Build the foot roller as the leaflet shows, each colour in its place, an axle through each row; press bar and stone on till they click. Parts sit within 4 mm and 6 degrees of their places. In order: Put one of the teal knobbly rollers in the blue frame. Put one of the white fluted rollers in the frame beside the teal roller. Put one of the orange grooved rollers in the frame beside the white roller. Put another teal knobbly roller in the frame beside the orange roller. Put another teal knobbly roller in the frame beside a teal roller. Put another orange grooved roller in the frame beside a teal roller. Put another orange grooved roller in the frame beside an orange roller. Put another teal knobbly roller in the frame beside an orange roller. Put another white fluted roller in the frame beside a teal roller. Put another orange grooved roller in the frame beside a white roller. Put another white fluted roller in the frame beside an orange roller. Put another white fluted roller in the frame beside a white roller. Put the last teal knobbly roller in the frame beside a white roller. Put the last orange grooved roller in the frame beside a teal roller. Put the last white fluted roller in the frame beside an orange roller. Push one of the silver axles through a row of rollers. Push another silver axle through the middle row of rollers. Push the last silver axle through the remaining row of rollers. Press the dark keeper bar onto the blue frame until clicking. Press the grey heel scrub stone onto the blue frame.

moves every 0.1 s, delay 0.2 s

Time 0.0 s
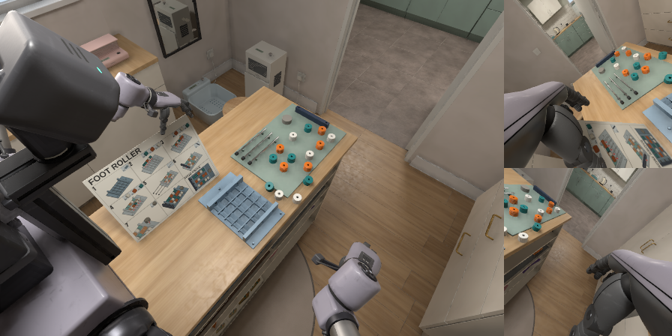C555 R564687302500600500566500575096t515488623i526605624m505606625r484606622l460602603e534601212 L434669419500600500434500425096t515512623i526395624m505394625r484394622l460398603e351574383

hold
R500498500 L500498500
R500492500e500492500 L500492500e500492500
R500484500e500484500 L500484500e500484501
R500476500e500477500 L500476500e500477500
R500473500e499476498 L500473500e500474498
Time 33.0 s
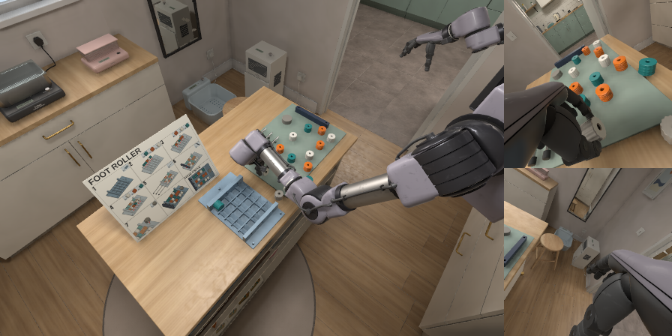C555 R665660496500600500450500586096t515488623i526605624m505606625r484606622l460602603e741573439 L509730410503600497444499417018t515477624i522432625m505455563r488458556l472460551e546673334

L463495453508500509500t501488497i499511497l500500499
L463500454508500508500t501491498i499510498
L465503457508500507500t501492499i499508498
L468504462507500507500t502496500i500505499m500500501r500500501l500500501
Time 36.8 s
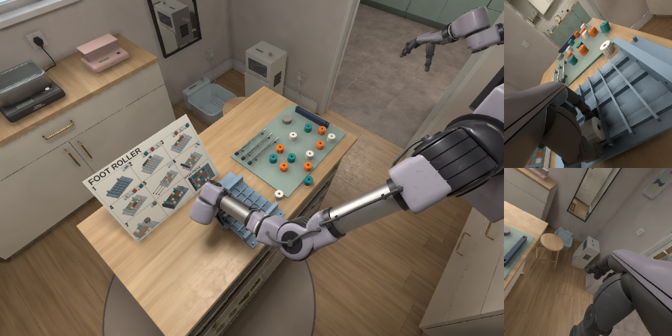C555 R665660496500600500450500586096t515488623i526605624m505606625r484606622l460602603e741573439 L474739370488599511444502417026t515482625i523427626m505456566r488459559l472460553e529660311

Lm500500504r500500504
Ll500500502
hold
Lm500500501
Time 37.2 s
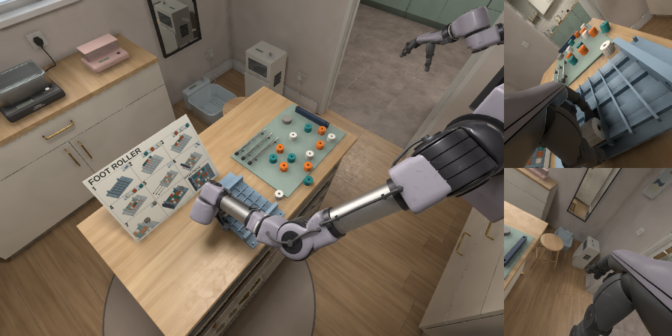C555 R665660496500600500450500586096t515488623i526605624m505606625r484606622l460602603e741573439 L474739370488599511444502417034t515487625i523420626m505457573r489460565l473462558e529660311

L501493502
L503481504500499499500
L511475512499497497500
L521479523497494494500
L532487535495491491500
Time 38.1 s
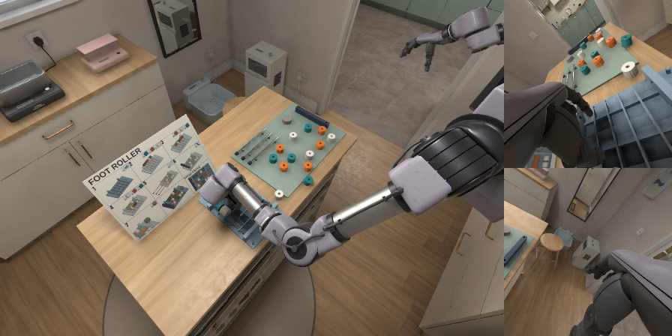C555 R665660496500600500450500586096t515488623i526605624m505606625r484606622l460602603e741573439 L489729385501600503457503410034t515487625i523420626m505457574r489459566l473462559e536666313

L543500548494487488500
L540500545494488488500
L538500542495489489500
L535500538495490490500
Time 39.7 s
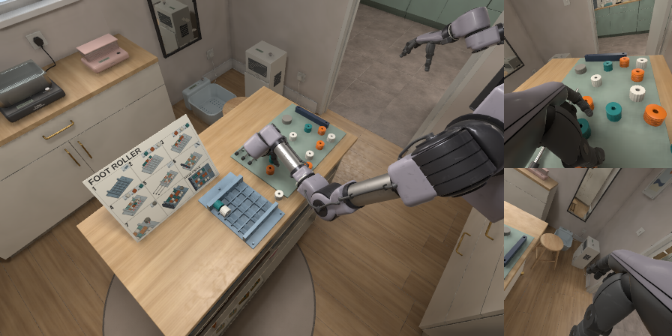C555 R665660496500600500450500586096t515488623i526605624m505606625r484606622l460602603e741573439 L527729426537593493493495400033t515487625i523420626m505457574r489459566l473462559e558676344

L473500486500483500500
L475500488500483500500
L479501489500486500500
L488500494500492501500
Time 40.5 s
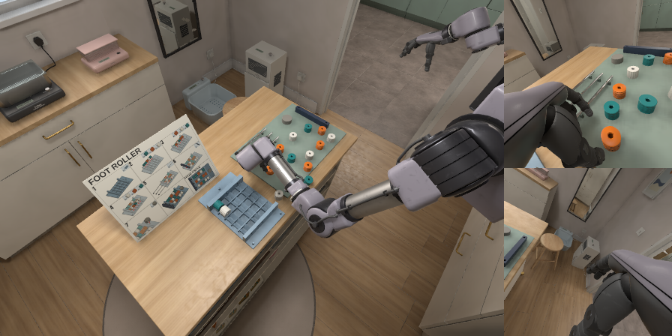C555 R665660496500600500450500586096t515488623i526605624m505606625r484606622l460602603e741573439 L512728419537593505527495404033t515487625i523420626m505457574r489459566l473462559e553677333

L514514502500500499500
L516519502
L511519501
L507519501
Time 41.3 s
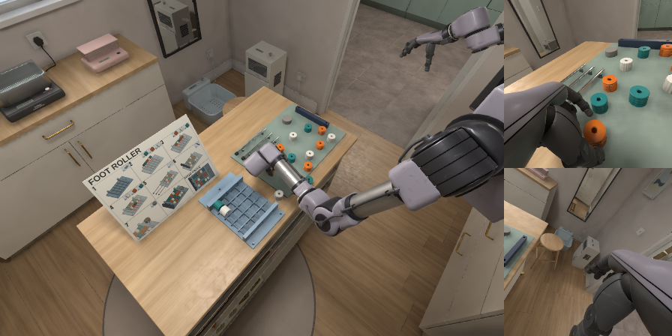C555 R665660496500600500450500586096t515488623i526605624m505606625r484606622l460602603e741573439 L518739420538593505527494404033t515487625i523420626m505457574r489459566l473462559e559679335

L500500500
Lt500499500i500502500
Lt500495500i499505500
Lt500492500i499508500
Lt500489500i499510500
Lt500494500i499506500
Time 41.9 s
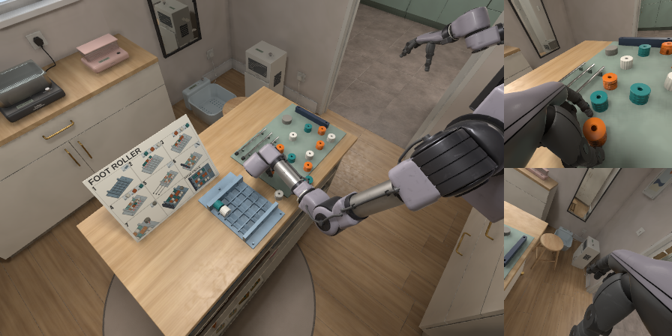C555 R665660496500600500450500586096t515488623i526605624m505606625r484606622l460602603e741573439 L518740420537593505527494404027t515483625i523425626m505457574r489459566l473462559e559679335

Lt500496500i499505500
Lt501499499i500504499
Lt501494498i500508498m500500498r500500499l500500499
Lt501489498i499511497m500500497r500500497l500500497
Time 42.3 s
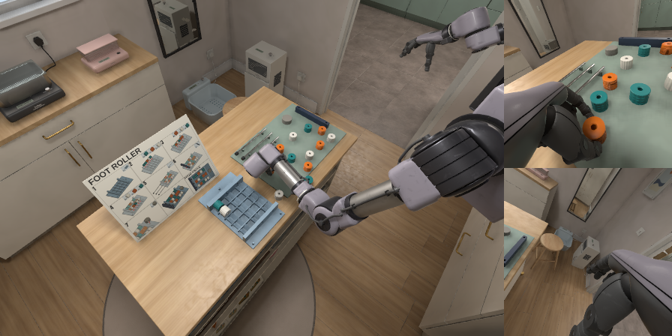C555 R665660496500600500450500586096t515488623i526605624m505606625r484606622l460602603e741573439 L518740420537593505527494404019t515478625i522431626m505457574r489459566l473462559e559679335

Lt501488497m500500497
Lt501488498i499511497m500500497r500500497l500500498
Lm500500497r500500497l500500498
Lm500500497l500500498
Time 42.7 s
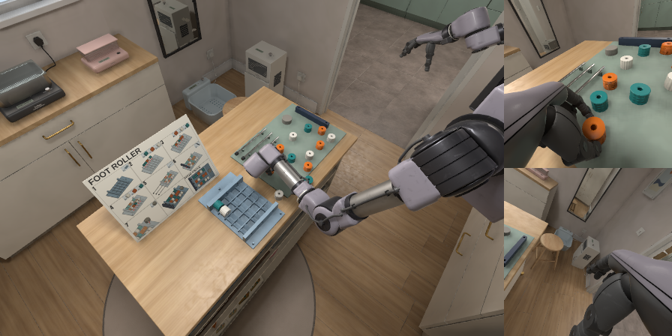C555 R665660496500600500450500586096t515488623i526605624m505606625r484606622l460602603e741573439 L518740420537593505527494404018t514477624i522432625m505457571r489459562l473462556e559679335

Lm500500497r500500497l500500498
hold
L500499500m500500497r500499497l500499498
L500494500
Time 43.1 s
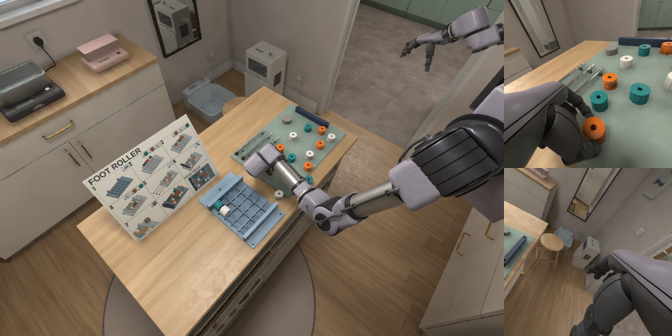C555 R665660496500600500450500586096t515488623i526605624m505606625r484606622l460602603e741573439 L518740420537593505527494404018t514477624i522432625m505456567r488459559l473462554e559679335

L500489500500500502500t503489498m500500497r500499498l500499498
L500488500498500510500
L500489500497500519500
L500489500497500524500m500499499r500499499l500499499
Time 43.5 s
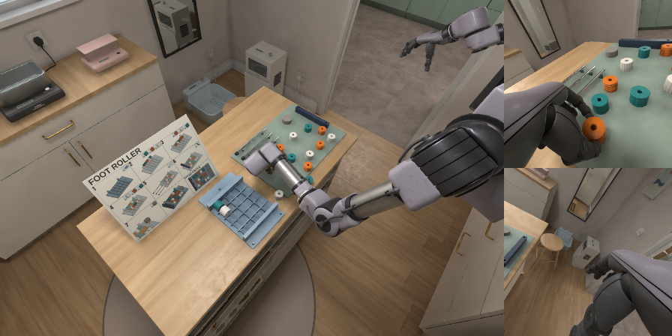C555 R664660496500600500450500586096t515488623i526605624m505606625r484606622l460602603e741573439 L517736419532595504527495404018t515477624i522432625m505456564r488458556l473461552e560680334

L499490499497500525500
L497491498496500526500
L496494498496500526500
L495498498497500526500
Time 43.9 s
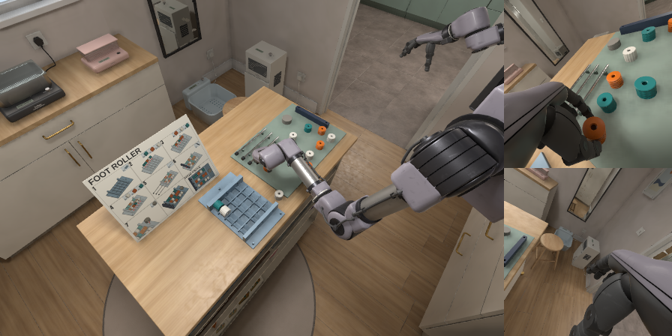C555 R665660496500600500450500586096t515488623i526605624m505606625r484606622l460602603e741573439 L516732419498600500528500404018t515477624i522432625m505455563r488457555l472460551e573683334

L494501497497500526500
L494504497496500526500
L495506497496500525500
L498510499498500516500
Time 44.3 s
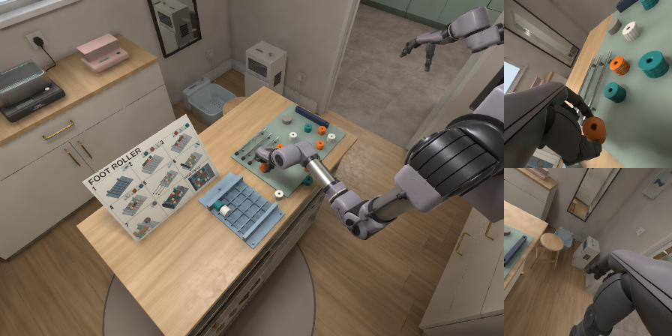C555 R664660496500600500450500586096t515488623i526605624m505606625r484606622l460602603e741573439 L511732417463593495527505404018t515477624i522432625m505455563r488457555l472460551e585684335

L500514500
L504513501
L509511501500500499500
L509509501501500494500
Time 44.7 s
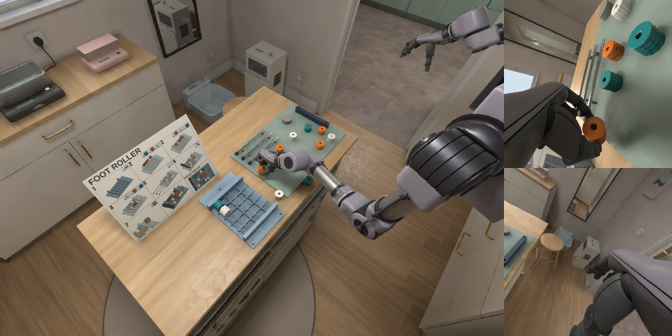C555 R664660496500600500450500586096t515488623i526605624m505606625r484606622l460602603e741573439 L511736417450586493527507404018t515477624i522432625m505455563r488457555l472460551e589685335

L506507500501500488500
L501505499502500482500
L497500500503500477500
L495499500504500474500
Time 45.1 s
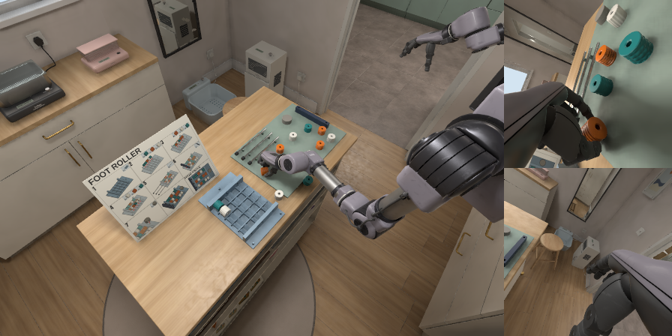C555 R665660496500600500450500586096t515488623i526605624m505606625r484606622l460602603e741573439 L514739417463593495528505404018t514477624i522432625m505455563r488457555l472460551e587684335

L495500500504501474500
L495501499503501474500
L495499499503500475500
L497493499502500483500
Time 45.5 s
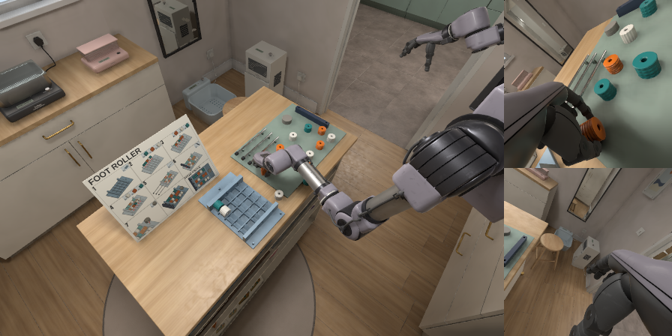C555 R665660496500600500450500586096t515488623i526605624m505606625r484606622l460602603e741573439 L514740417499600500528500404018t515477624i522432625m505455563r488457555l472460551e572683333

L499486498
L496478492501504501500
L490475482502508504500
L482477470502514507500
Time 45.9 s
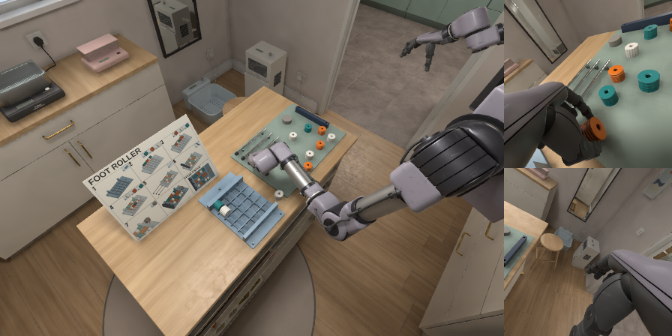C555 R665660496500600500450500586096t515488623i526605624m505606625r484606622l460602603e741573439 L512733415511599502524499403018t515477624i522432625m505455563r488457555l472460551e564681331

L478482462503518510500
L474489455504522512500
L472496450504523512500
L471500449504524512500
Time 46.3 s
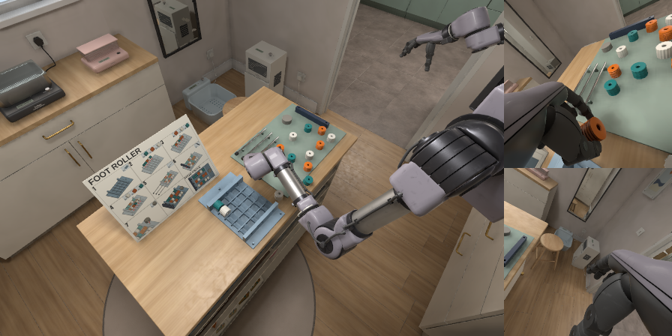C555 R665660496500600500450500586096t515488623i526605624m505606625r484606622l460602603e741573439 L504727402499600504502504400018t515477624i522432625m505455563r488457555l472460551e553677313

L471501448504523512500
L472501452504521511500
L474501456503520510500
L477503461503518510500t501488497
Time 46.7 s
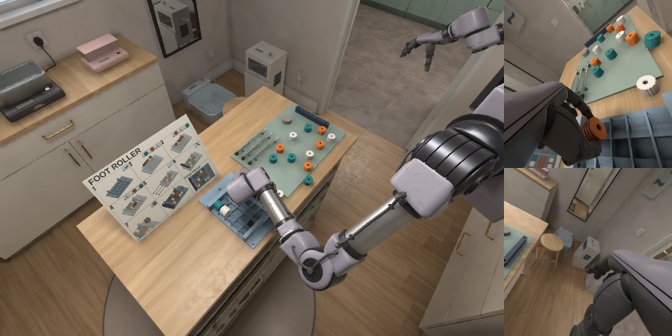C555 R665660496500600500450500586096t515488623i526605624m505606625r484606622l460602603e742573439 L492727381485598512469507405018t515477624i522432625m505455563r488457555l472460551e539662292

L480506465503516509500
L484509471502512506500
L487508478501508504500
L493506487
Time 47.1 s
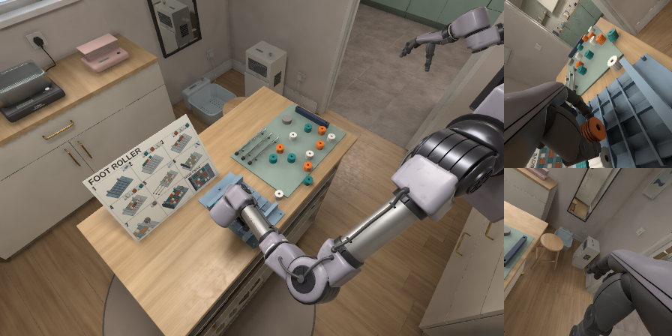C555 R664660496500600500450500586096t515488623i526605624m505606625r484606622l460602603e741573439 L483729367476595521448505415018t514477624i522432625m505455563r488457555l472460551e532651285

hold
hold
hold
L501511499505499505500
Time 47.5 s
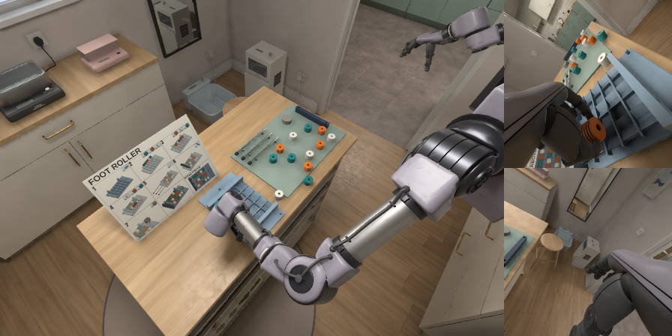C555 R665660496500600500450500586096t515488623i526605624m505606625r484606622l460602603e741573439 L481730364475594522445505417018t514477624i522432625m505455563r488457555l472460551e531650285

L502520497510498511500
L503521496509498510500
L501512498505499505500
L501504499501500501500
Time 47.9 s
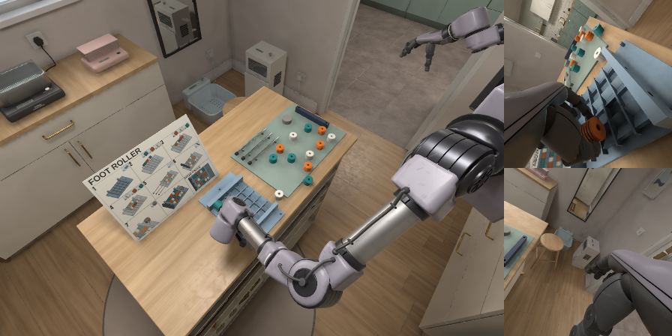C555 R665660496500600500450500586096t515488623i526605624m505606625r484606622l460602603e741573439 L482736363465589530446507416018t514477624i522432625m505455563r488457555l472460551e534652283

L503501497498500498500
L501500499494500493500t503489498
L498500502490500489500
L496501504488500488500
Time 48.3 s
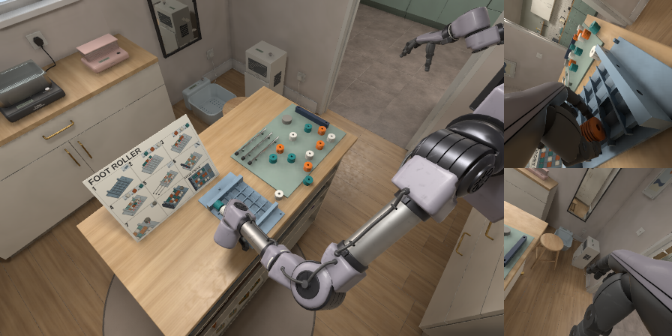C555 R665660496500600500450500586096t515488623i526605624m505606625r484606622l460602603e741573439 L482737362468590528446507416018t514477624i522432625m505455563r488457555l472460551e535653284

L496503503489500489500
L496504503493500492500
L498503502497500496500
L499502501498500499500
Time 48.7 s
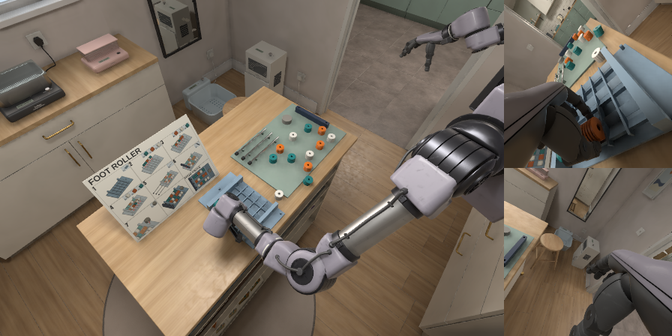C555 R664660496500600500450500586096t515488623i526605624m505606625r484606622l460602603e741573439 L481738363482597515447503416018t514477624i522432625m505455563r488457555l472460551e533658294

hold
hold
hold
Lt501494499i499506499
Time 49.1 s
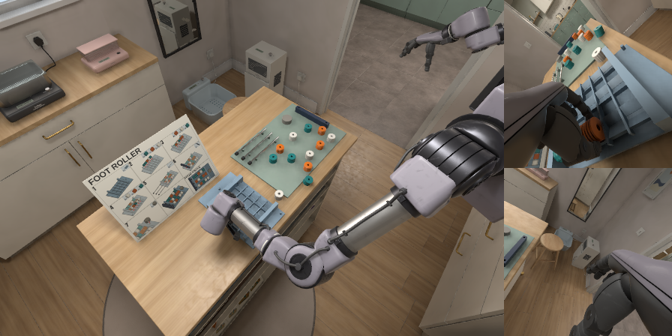C555 R664660496500600500450500586096t515488623i526605624m505606625r484606622l460602603e741573439 L481739364483598513447502415020t514478624i522432626m505455563r488457555l472460551e533659295

Lt500501500i500501500
Li500499500
hold
Lt501500500i500499500
Lt500501500i500498500
Lt500505500i500495500m500500501r500500501
Lt501509500i501491500m500501505r500502505l500501504
Lt501507500i501492500m500500506r500503506
Lt500503500m500500506r500502507l500501505
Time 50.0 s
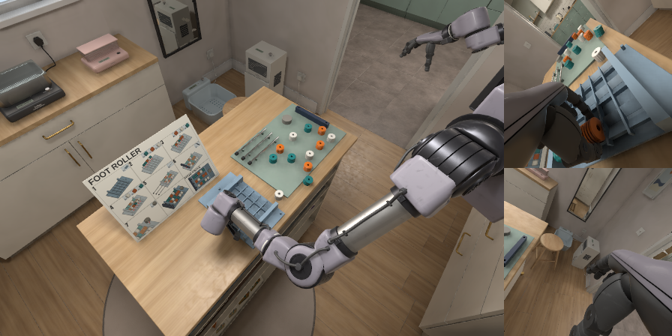C555 R665660496500600500450500586096t515488623i526605624m505606625r484606622l460602603e741573439 L481739364483598513447502415026t514482624i523428625m505456563r488457556l472460551e533659295

Li500498500m500500506r500501505l500501504
Lm500501505r500500504l500501504
hold
hold
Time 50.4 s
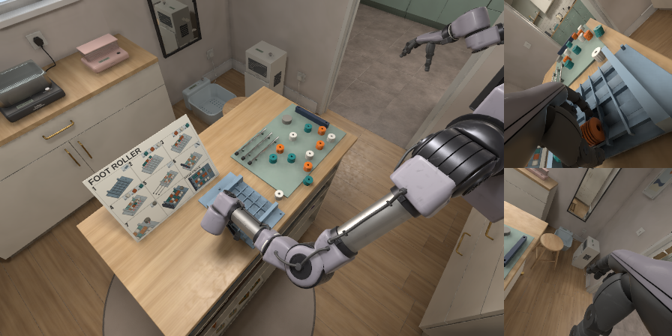C555 R665660496500600500450500586096t515488623i526605624m505606625r484606622l460602603e741573439 L481739364483598513447502415033t515487624i523421626m505456572r489460564l473462557e533659295

L500493500m500500501
L500479499
L507474504500500499500
L522480515499500497500
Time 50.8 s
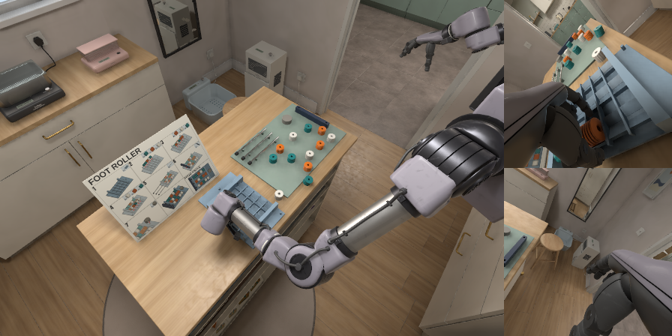C555 R665660496500600500450500586096t515488623i526605624m505606625r484606622l460602603e741573439 L481737364483598513447502415033t515487624i523421626m505457574r489460566l473462559e532656292

L538490526497500495500
L548496532496501494500
L551498535495501494500
L552500536495501494500
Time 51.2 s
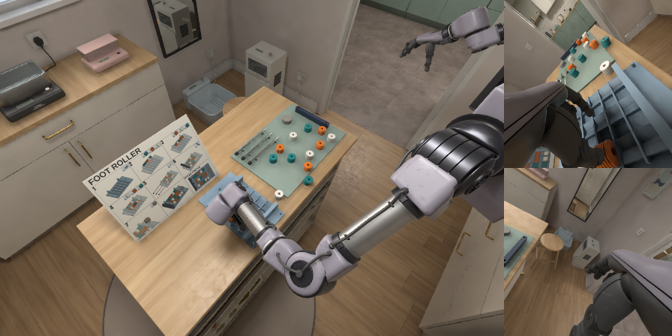C555 R664660496500600500450500586096t515488623i526605624m505606625r484606622l460602603e741573439 L495729372489599510446502416033t515487624i523421626m505457574r489460566l473462559e536659291

L552500536495501494500
L553500536495501494500
L553499537495500494500
L554499537495500494500
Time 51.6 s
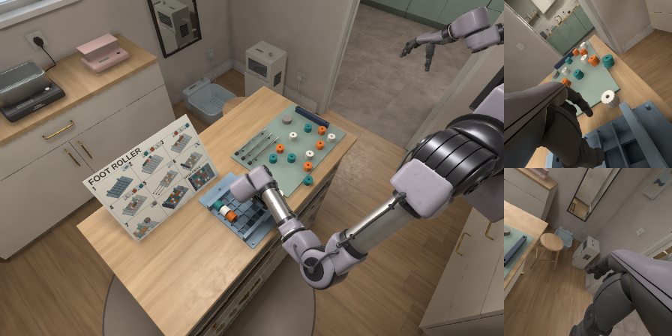C555 R664660496500600500450500586096t515488623i526605624m505606625r484606622l460602603e741573439 L516729387497600503445501416033t515487624i523421626m505457574r489460566l473462559e549673302

L552500535495501494500
L547500532495501494500
L543500529495501494500
L538500526496501495500
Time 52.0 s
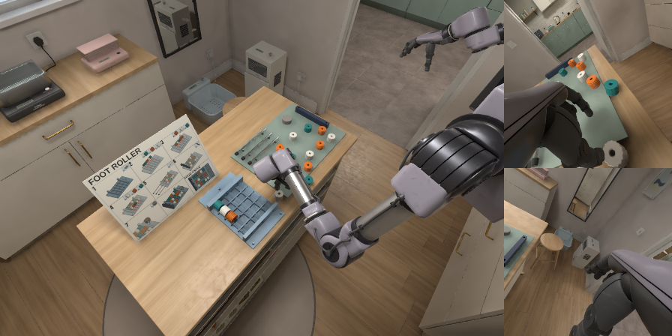C555 R665660496500600500450500586096t515488623i526605624m505606625r484606622l460602603e741573439 L538729401505600496445500417033t515487624i523421626m505457574r489460566l473462559e567682320

L533500523497500497500
L528499519
L520500512
L509500506
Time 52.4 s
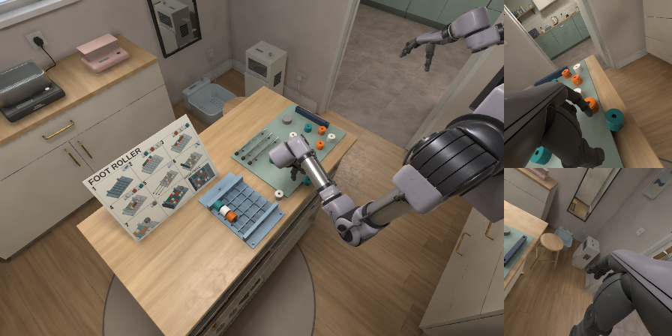C555 R665660496500600500450500586096t515488623i526605624m505606625r484606622l460602603e741573439 L551729410510599491445498417033t515487624i523421626m505457574r489460566l473462559e580684333

hold
hold
L500500499500500499500
hold
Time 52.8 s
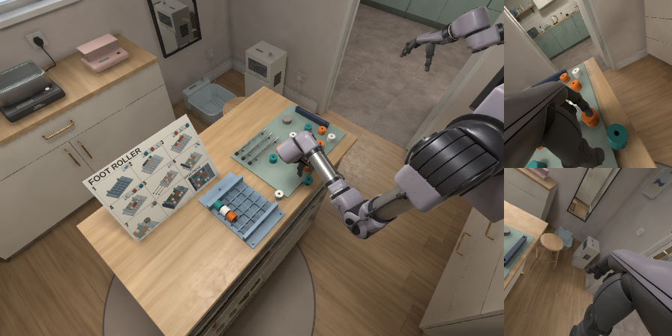C555 R664660496500600500450500586096t515488623i526605624m505606625r484606622l460602603e741573439 L554729412510599491445498417033t515487624i523421626m505457574r489460566l473462559e583684335

hold
hold
L506507495500501501500
L511514491499501501500
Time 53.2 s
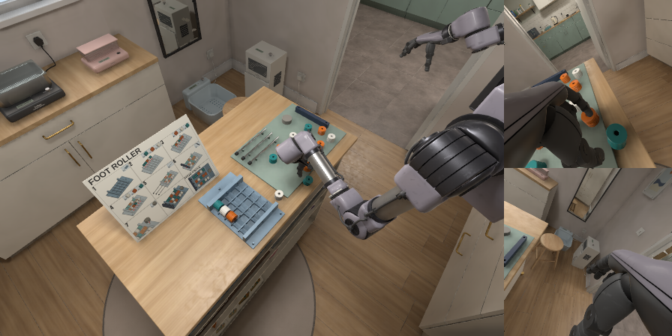C555 R665660496500600500450500586096t515488623i526605624m505606625r484606622l460602603e741573439 L554729412511599491445499417033t515487624i523421626m505457574r489460566l473462559e582684335

L512519490499500501500
L508519493
L505519495500500501500
L503517498
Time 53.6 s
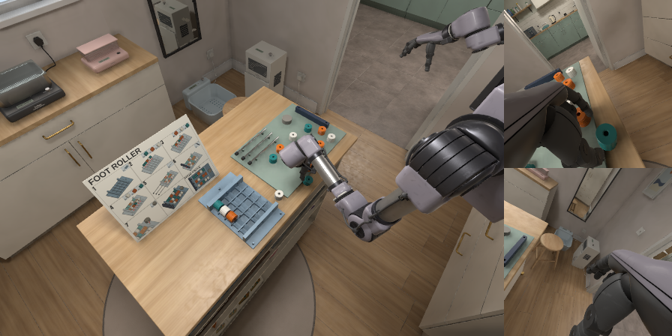C555 R665660496500600500450500586096t515488623i526605624m505606625r484606622l460602603e741573439 L558735409509599490444497417033t515487624i523421626m505457574r489460566l473462559e587685332

L500510500
hold
hold
hold
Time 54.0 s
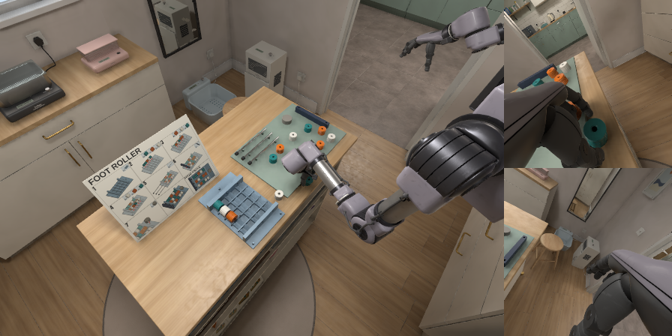C555 R665660496500600500450500586096t515488623i526605624m505606625r484606622l460602603e741573439 L559740408509599490444497417033t515487624i523421626m505457574r489460566l473462559e587685332

Lt500498500i500502500
Lt500495500i499505500
Lt500491500i499508500
Lt500489500i499510500
Lt501498500i500503500
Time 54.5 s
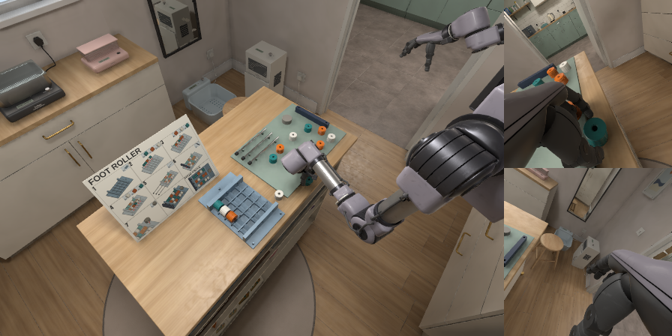C555 R665660496500600500450500586096t515488623i526605624m505606625r484606622l460602603e741573439 L559740408509599491444497417026t515482624i523426626m505457574r489460566l473462559e587685331

Lt501494499i500507499m500500498r500500498l500500499
Lt501491498i499509497m500500497r500500497l500500497
Lt500494499i499506499m500500497
Lm500500497r500500497l500500498
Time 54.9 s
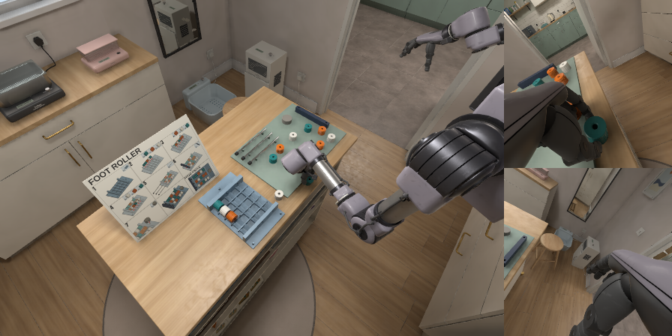C555 R665660496500600500450500586096t515488623i526605624m505606625r484606622l460602603e741573439 L559740408509599491444497417017t515477624i522432625m505457572r489460563l473462557e587685331

Lt501494499m500500497r500500497l500500498
Li499506498m500500497l500500498
Lt501493499i499507498m500500497r500499497l500500498
Lm500500497l500499498
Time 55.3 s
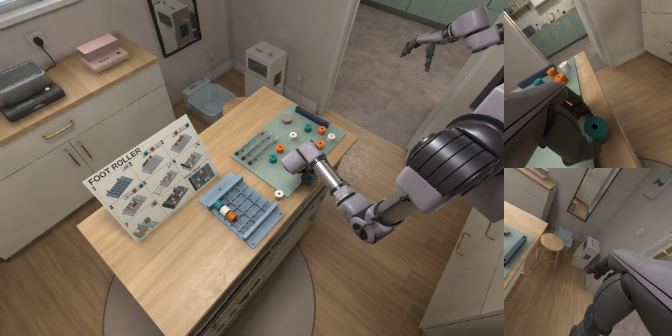C555 R665660496500600500450500586096t515488623i526605624m505606625r484606622l460602603e741573439 L559740408509599491444497417018t514477624i522432625m505457569r489460560l473462555e587685331

L500499500t502492499m500500497r500499498
L500494500i499507499r500499498l500499498
L498489500500500501500m500499498
L489486500504500505500i499508498r500499499l500499499
